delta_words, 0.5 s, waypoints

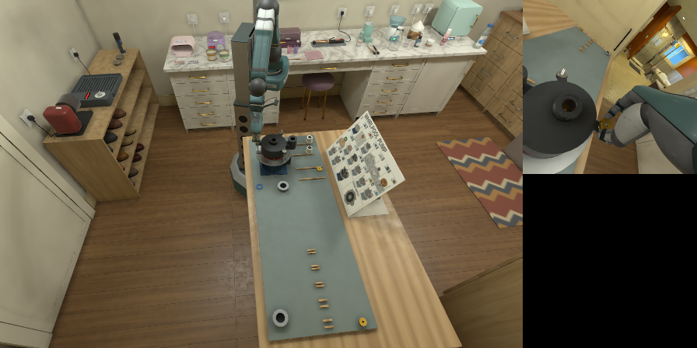R -20 845 880, 0 100 0, -16 0 -99, 9, tips 14 30 125, 17 64 126, 7 44 72. Base. Camera 1921, 0 78 63, 100 0 0

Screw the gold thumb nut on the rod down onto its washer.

R right 0 open 8t500495500i499505500m500500499 B500500500
